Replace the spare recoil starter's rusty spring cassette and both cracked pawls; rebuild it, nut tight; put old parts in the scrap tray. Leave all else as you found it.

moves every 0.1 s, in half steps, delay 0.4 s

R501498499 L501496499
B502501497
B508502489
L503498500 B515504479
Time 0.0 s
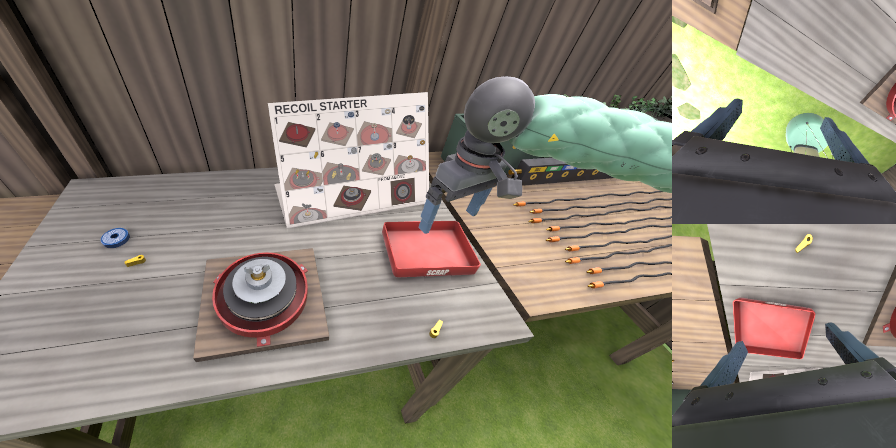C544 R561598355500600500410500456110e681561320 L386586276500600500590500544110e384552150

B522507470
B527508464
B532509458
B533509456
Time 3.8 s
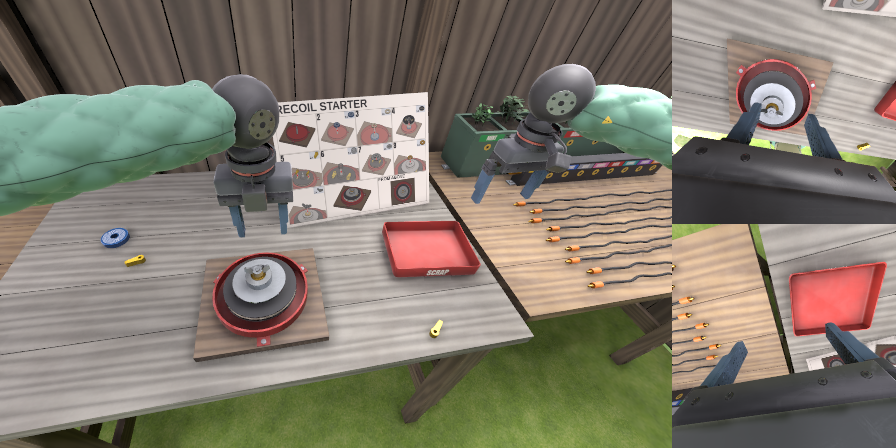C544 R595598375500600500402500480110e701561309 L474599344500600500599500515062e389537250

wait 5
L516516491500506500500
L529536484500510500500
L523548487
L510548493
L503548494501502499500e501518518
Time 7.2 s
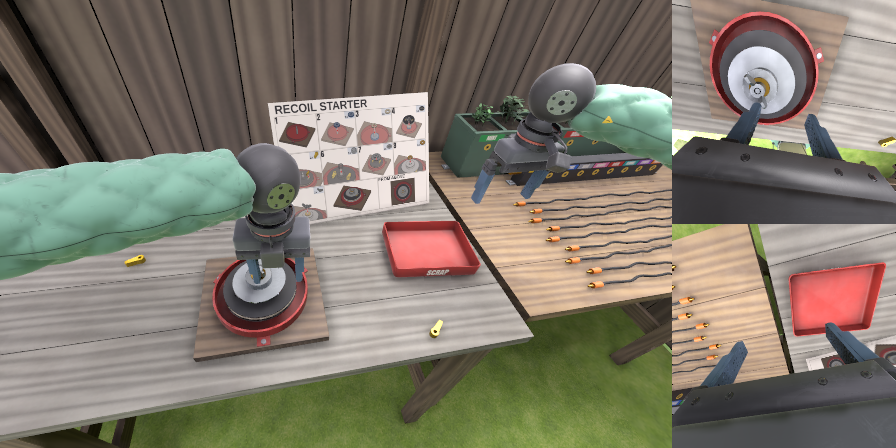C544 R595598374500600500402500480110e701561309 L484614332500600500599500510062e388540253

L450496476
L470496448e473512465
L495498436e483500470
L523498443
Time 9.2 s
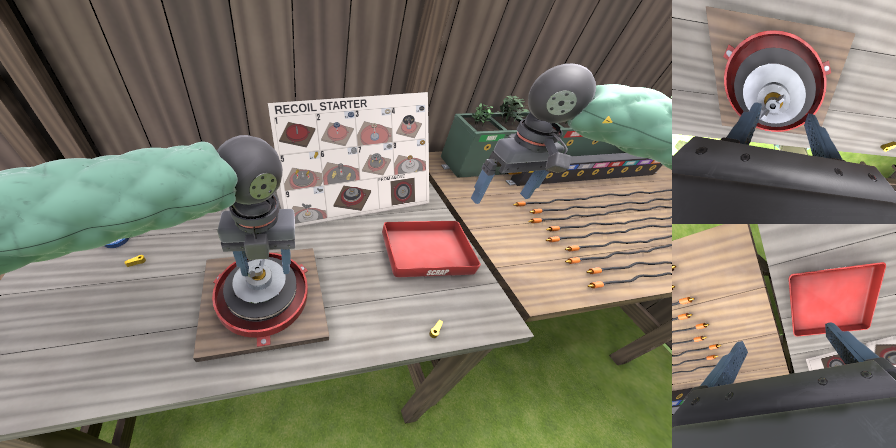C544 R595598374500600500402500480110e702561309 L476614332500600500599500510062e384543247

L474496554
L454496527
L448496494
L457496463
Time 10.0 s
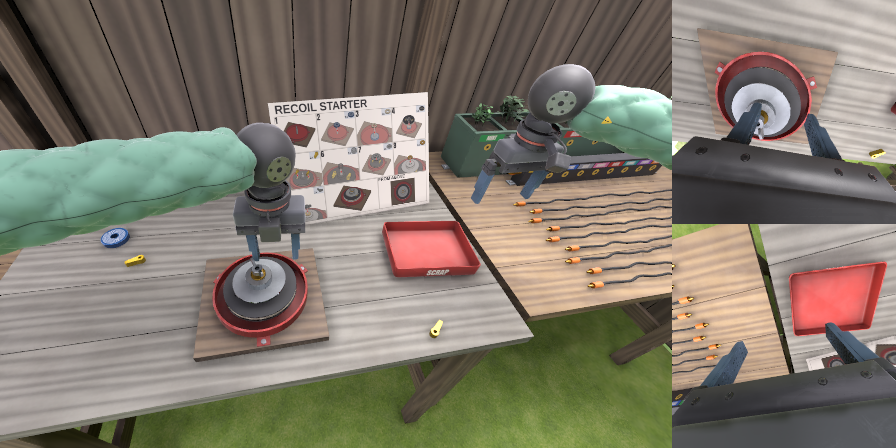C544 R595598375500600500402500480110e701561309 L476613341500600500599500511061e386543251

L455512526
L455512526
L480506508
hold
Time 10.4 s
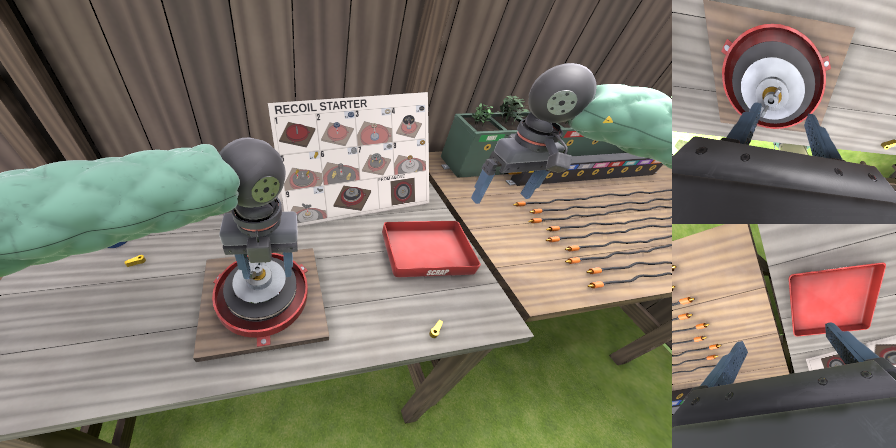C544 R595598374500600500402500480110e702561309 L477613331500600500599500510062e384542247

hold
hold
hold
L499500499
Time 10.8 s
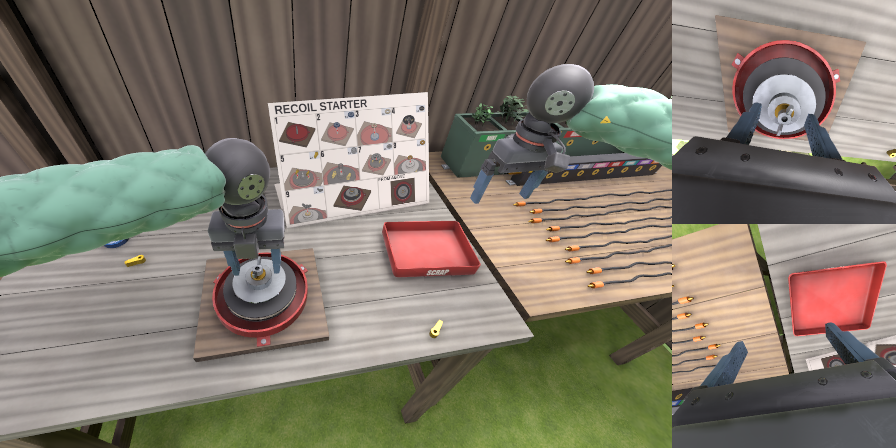C544 R594598375500600500402500480110e701561309 L471616335500600500599500510062e382546246

hold
L500498497500500500460
L500496497500500500460
L500496497500500500460
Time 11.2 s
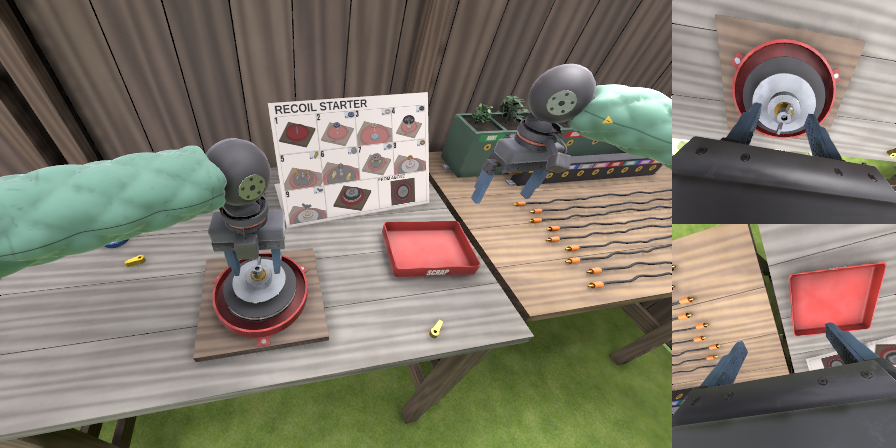C544 R595598375500600500402500480110e701561309 L471616335500600500599500510062e382546246

L499496499500500500460
L499498499500500500462
hold
hold
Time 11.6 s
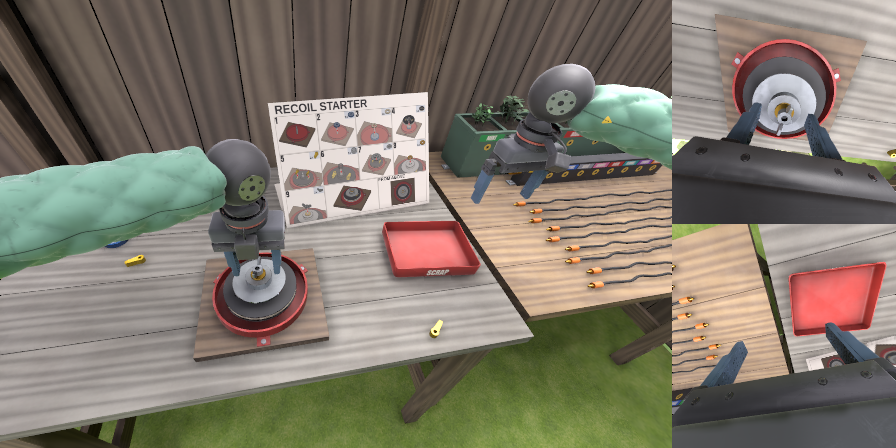C544 R595598375500600500402500480110e701561309 L471616335500600500599500510049e382546246

hold
R493498496500500500462 L500492497e507494507
R465500486 L499464499e507486502
R430502475 L491436503e509482497
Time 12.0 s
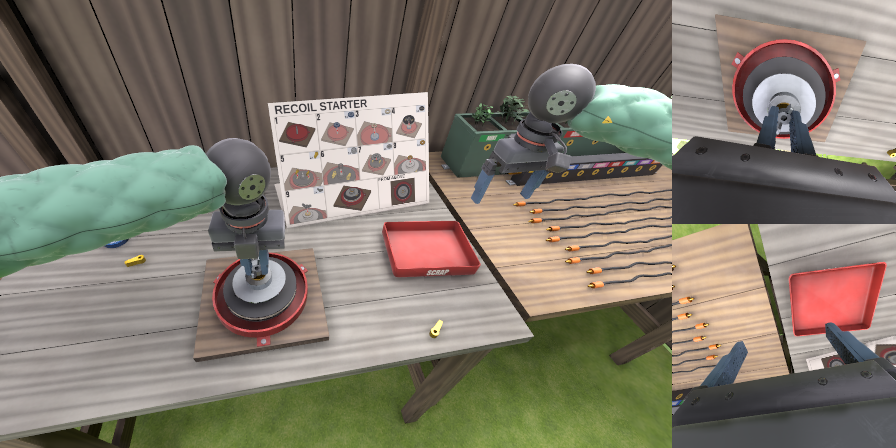C544 R595598375500600500402500480110e701561309 L471616335500600500599500510017e382546246

R398504464 L464438520e502492496
R380508460 L435462539e496506498
R373508458 L415502553e490524504
R373508458 L409536555e488536511
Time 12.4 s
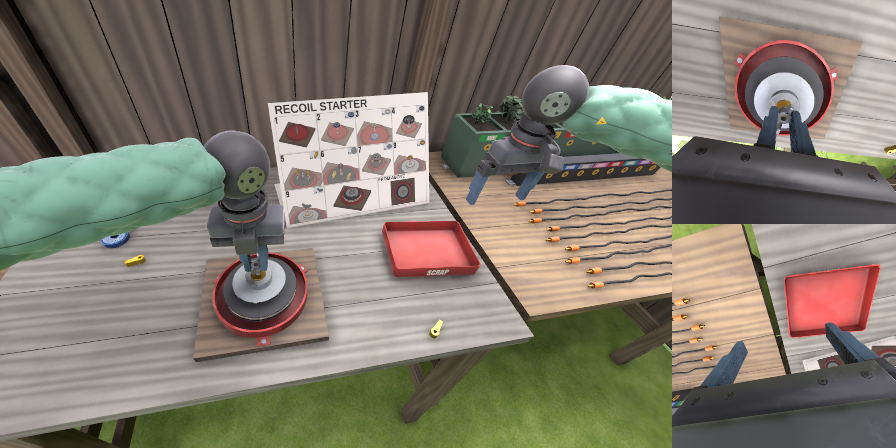C544 R587599372500600500402500480089e697560312 L470609335500600500599500510017e382543245

R371508456 L408552557e488538514
R374506457 L411550557e491536517
R377506457 L412548555e495534521
R378506458 L412550555e496538525
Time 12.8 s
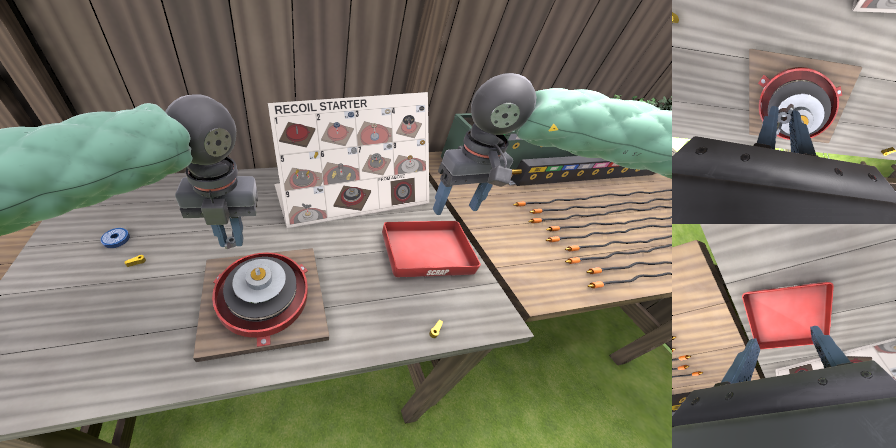C544 R561601364501600500402501480072e680554323 L454608346500600499599500510017e380547243

R378508458 L415550555e501536530
R374508457 L418552556e503534533
R378508458 L438548542e505528531
R377508457 L460540527e506524530
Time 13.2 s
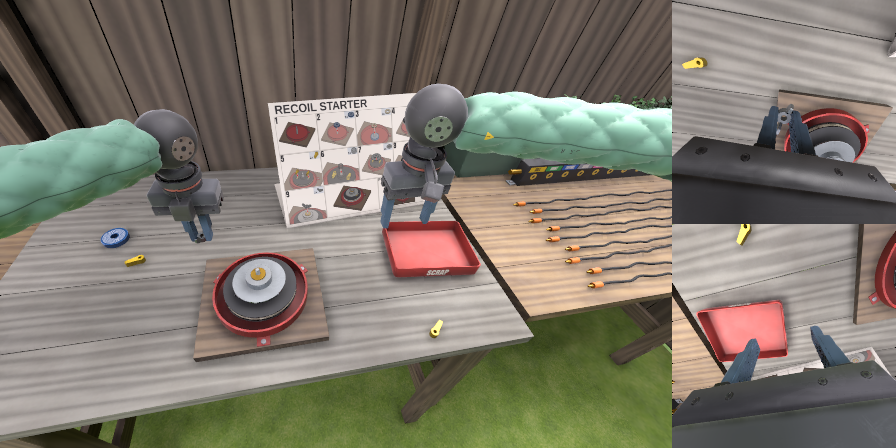C544 R534603355501600500402501480072e658549332 L435620358501600499599500510017e378554245

R380508457 L481524512
R377508457e371504514 L497506503
R378508458e370504507 L504498499
R381510458e371510503
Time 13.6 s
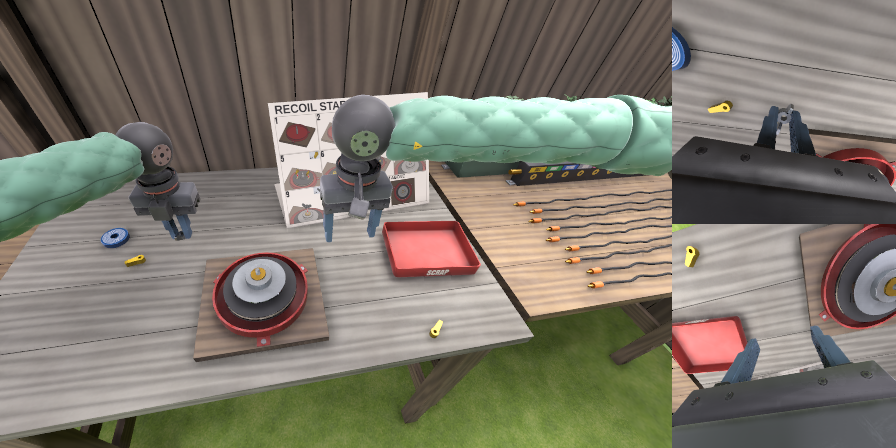C544 R507606347501600500402501480072e633546337 L420631368500600499599500510017e377559249

R406516467e395518502
R433522478e423522503
R466516488
R492506494
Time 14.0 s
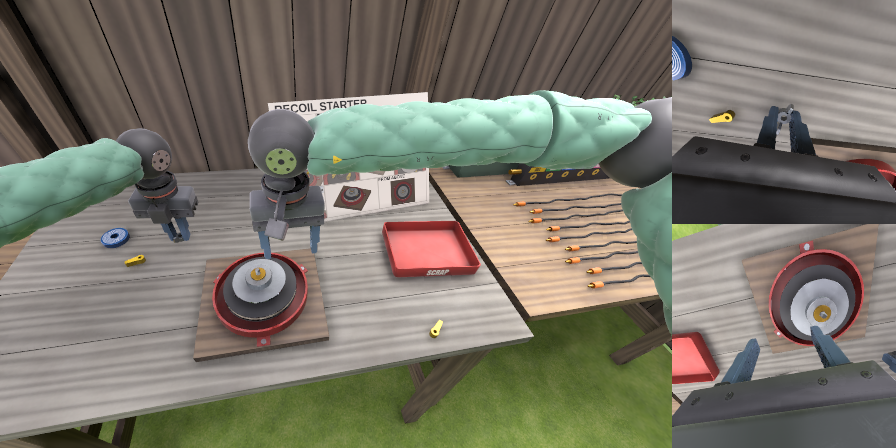C544 R480608338501600500402501480072e606545339 L419632368500600500599500510017e378560249

hold
R504498499
hold
hold
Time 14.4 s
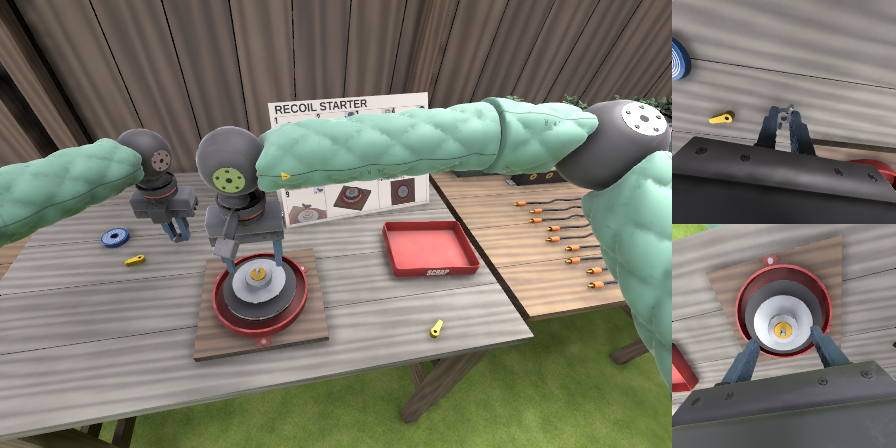C544 R471612335501600500402500480072e597546338 L420632368500600500599500510017e378560250

hold
hold
hold
hold
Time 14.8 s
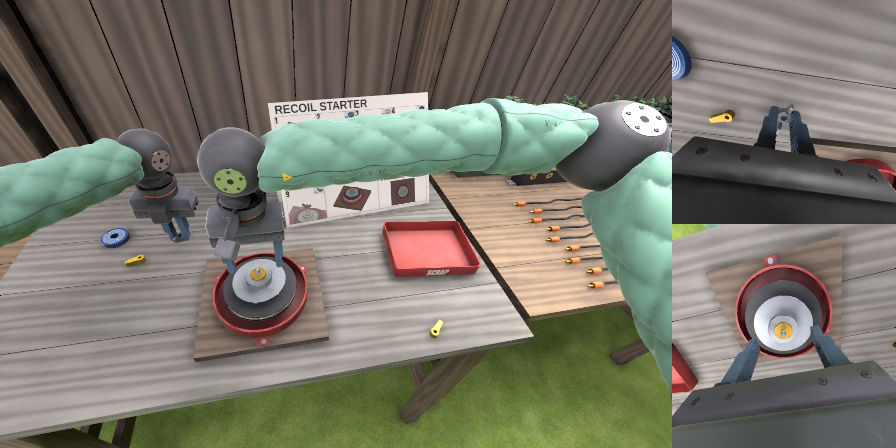C544 R471612335500600500402500480072e597547339 L419632368500600500599500510017e378560249

R504496499 L504496499
R506494497 L507494499
hold
hold
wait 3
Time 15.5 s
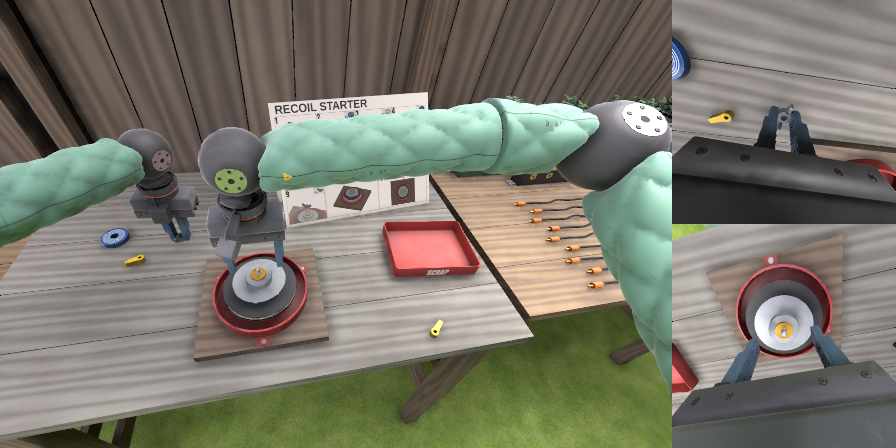C544 R471612335500600500402500480072e597546339 L420632368500600500599500510017e378559250

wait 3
R501514499 L501504499
R501532499 L501510499
R501542499 L501516499
R503536500 L501518499
R503524497 L500520497
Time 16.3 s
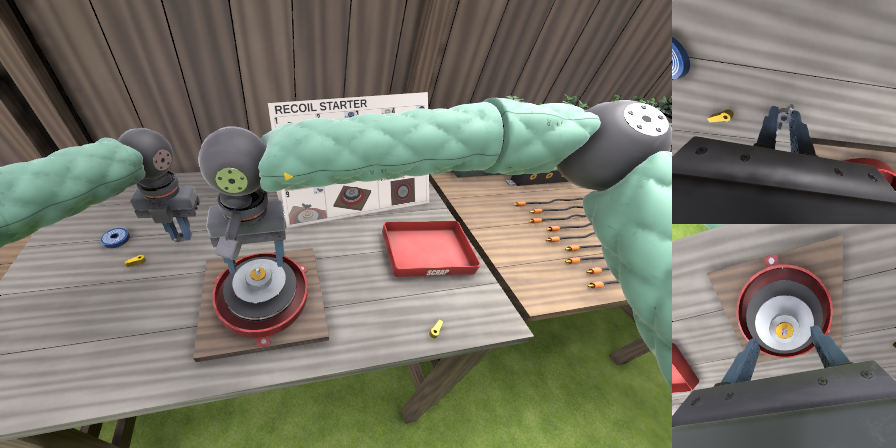C544 R471613335500600500402500480072e597547339 L420633368500600500599500510017e378560250

R503510497 L501518499
R503500497 L503512497
L503506497
hold
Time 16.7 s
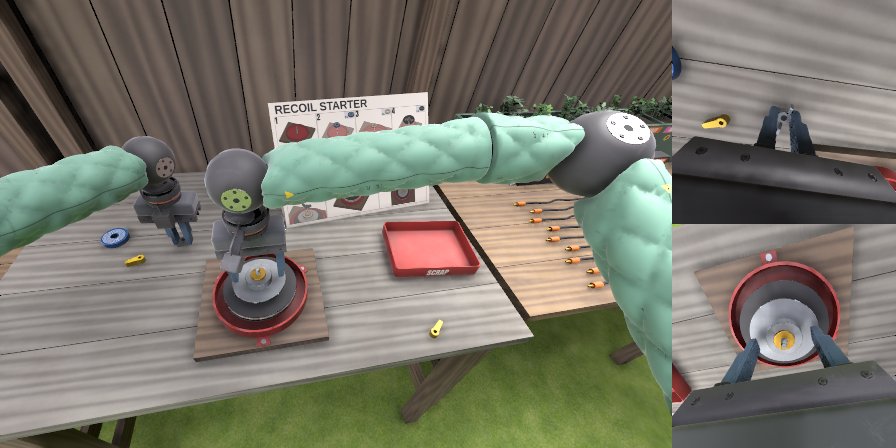C544 R471621335500600500402500480072e597551340 L420637368500600500599500510017e377562250

L501498499
Le507500513
hold
R501498499
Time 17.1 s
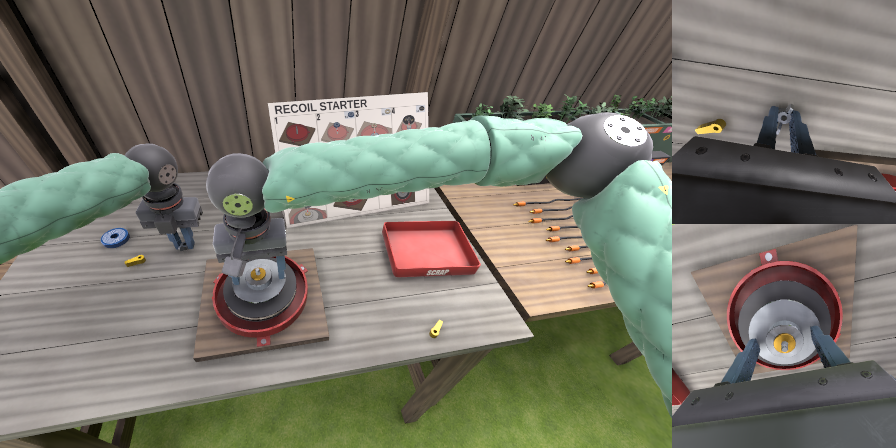C544 R471622335500600500402500480072e597551341 L420640368500600500599500510017e377563250

hold
hold
hold
R503496497501500501460 L501498499501500501527
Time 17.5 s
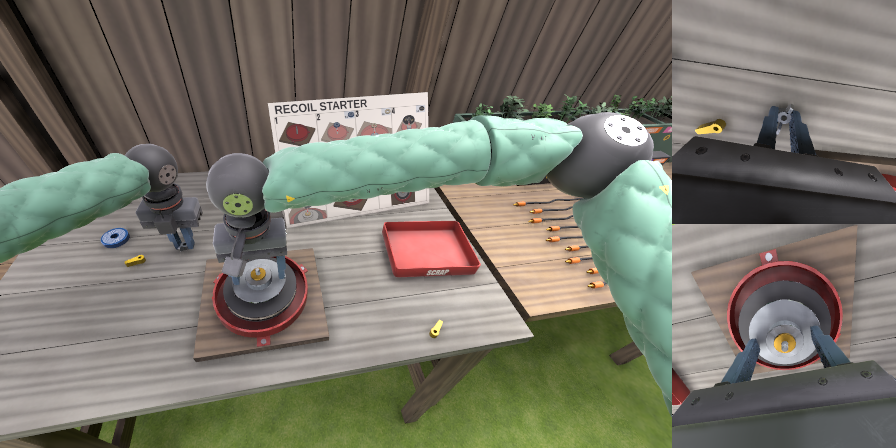C544 R471622335500600500402500480072e597551341 L420640368500600500599500510017e377562250

R503496497501500501460
R503496497500500500460
R501498499500500500460
R503498500500500500490
R504498499500500500490
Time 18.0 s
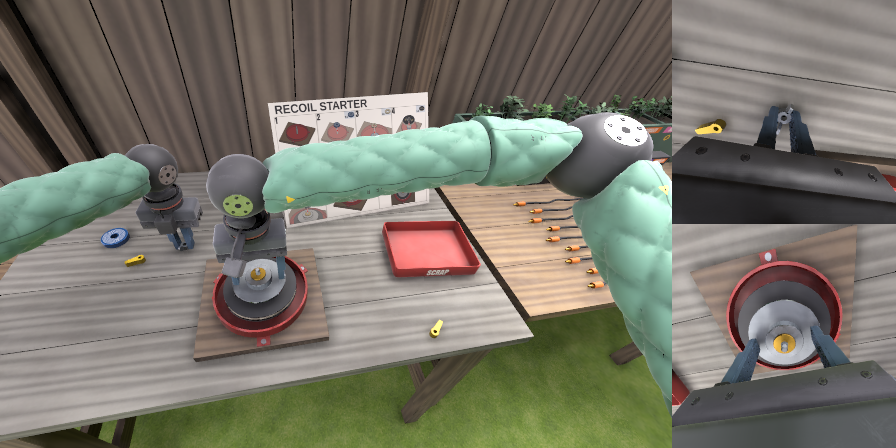C544 R471622335500600500402500480062e597551341 L420640368500600500599500510034e377562250

R503478497500500500490 L502474496
R503442497e492480491 L497434491
R507408502e498466486 L481408474
R515392505e508464485 L458402446
R536420518 L443424430
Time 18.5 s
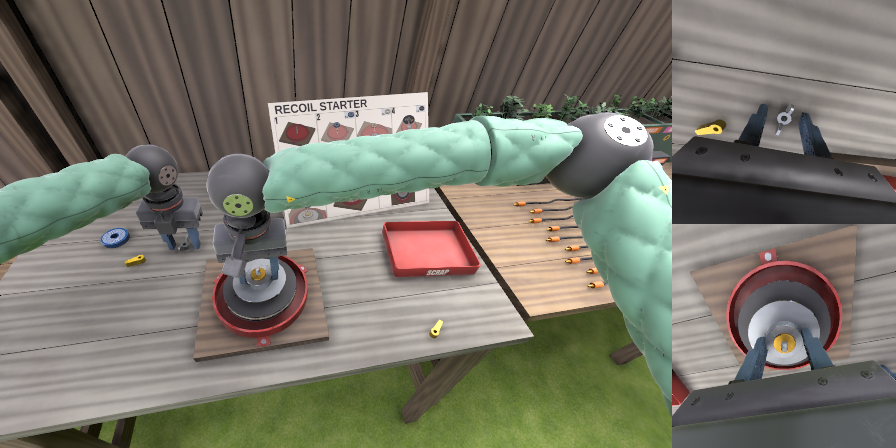C544 R471621335500600500402500480048e597551340 L420640368500600500599500510044e377562250

R564476536 L445452433e474508440
R587524555 L462476454499500499500e483508461
R592548557 L488490481
R592556554
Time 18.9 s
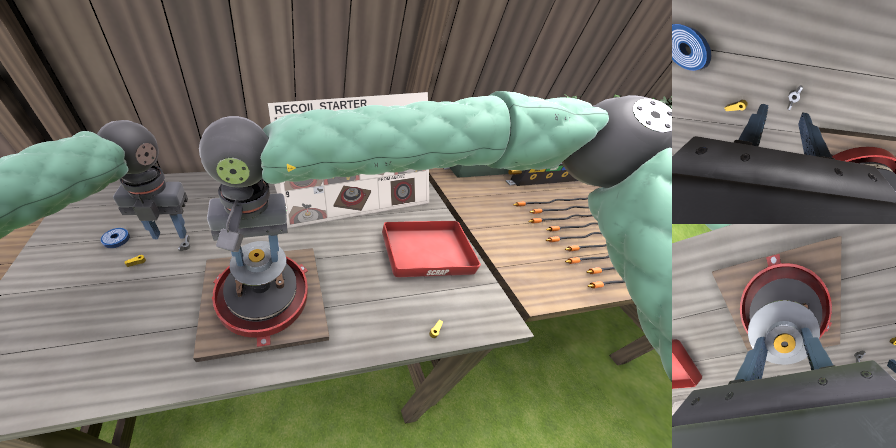C544 R473603336500600500402500480048e601542337 L413622361499600501599500510044e373559238

R586554548e566540512
R586554548e566540509
R585552549e568544508
R588556549e566548506
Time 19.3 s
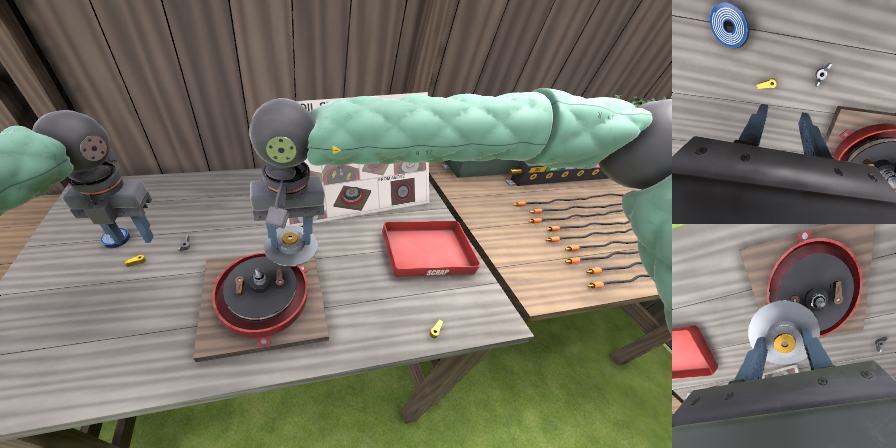C544 R491609347500600500402500480048e620549340 L407618353500600500599500510044e370559231

R586556551e564546503
R577556543e552544503
R557556531e532542505 L501496499
R533548518e514534506
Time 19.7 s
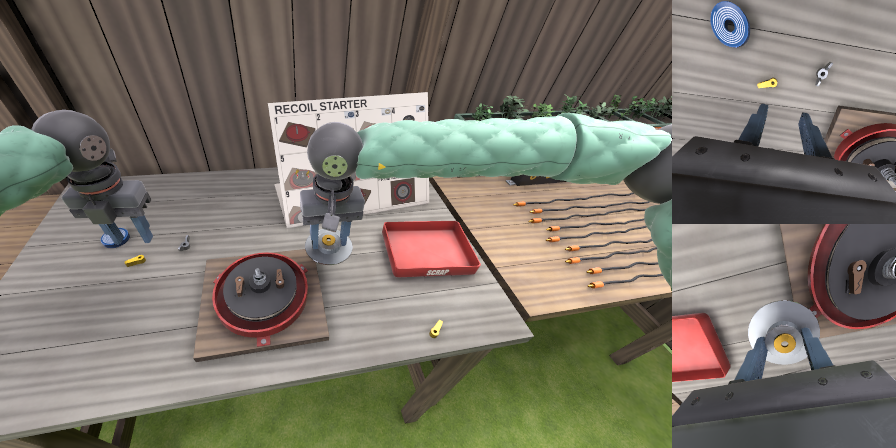C544 R509621358500600500402500480048e636556341 L406618353500600500599500510044e370559231

R514534506
R503522500
R501508499
R501502499
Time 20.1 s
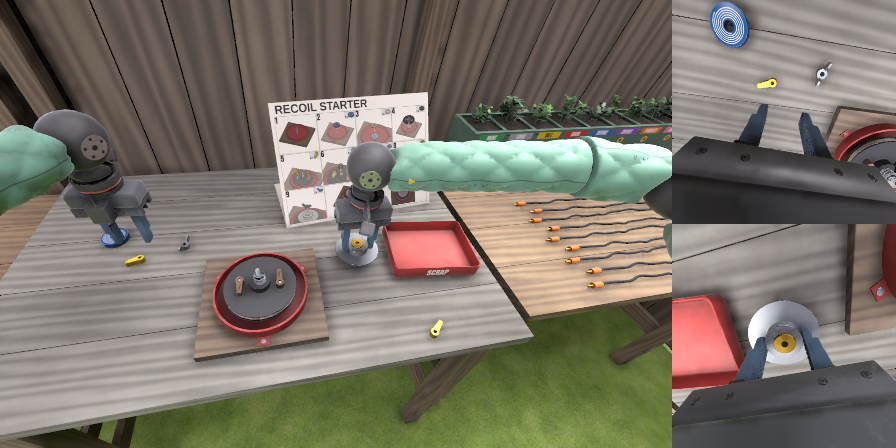C544 R523634366500600500402500480048e646563341 L407618353500600500599500510044e370559231

hold
R503498497
hold
hold
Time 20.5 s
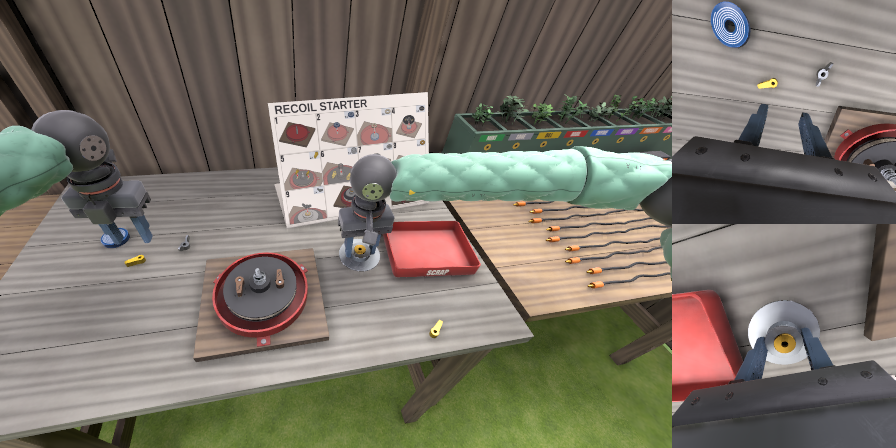C544 R523639367500600500402500480048e646565341 L406618353500600500599500510044e370559231

R501498499
hold
hold
R501498499500500500524
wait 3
R503492497
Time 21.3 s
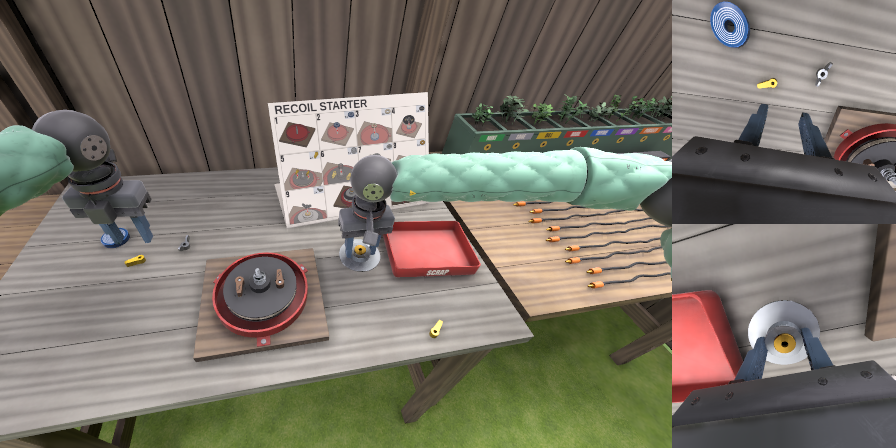C544 R523639367500600500402500480048e647565341 L406618353500600500599500510044e370559231

R497460494
R490428490500504500500
R475420479501524501500e469460496
R460432469500548500484e453456497
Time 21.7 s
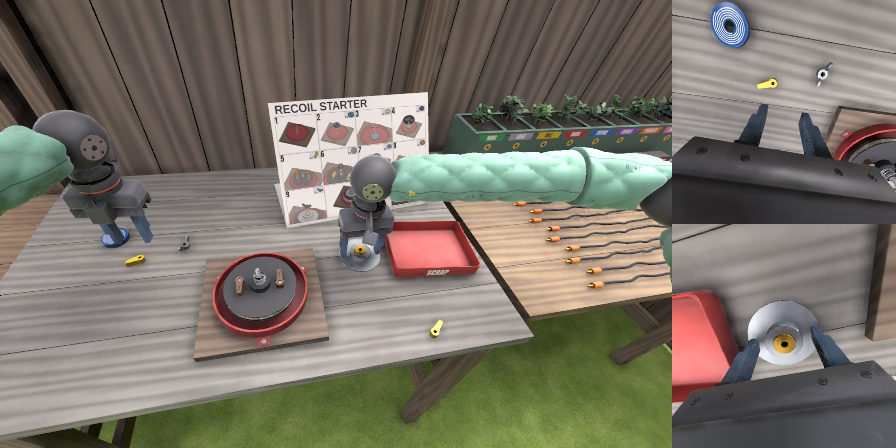C544 R523639367500600500402500480072e646565341 L406618353500600500599500510044e370559231

R442444459500568500500e436456499
R432460451500578500500e426460501
R425466447500582500500e419460499
R425468447500582500500e415458495
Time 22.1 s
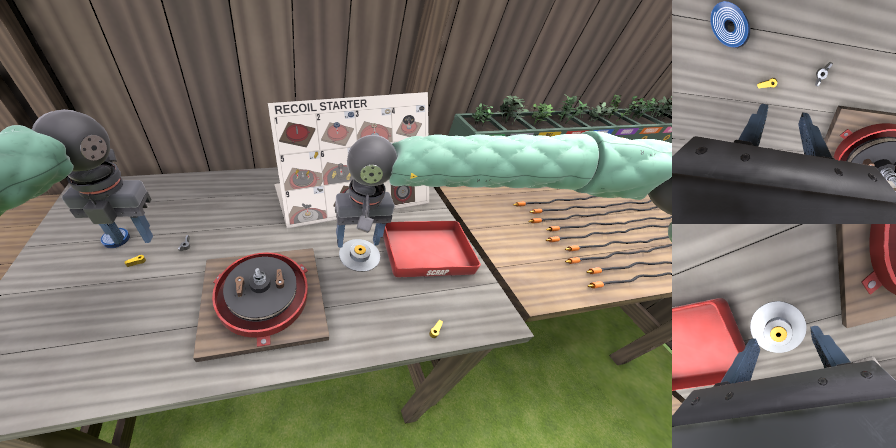C544 R518624363500600500400500498072e642556340 L406618353500600500599500510044e370559231

R425468444500582503500e415456489
R424466443500584503500e414454485
R429468448500582500500e416456483
R432474451500582500500e416458480
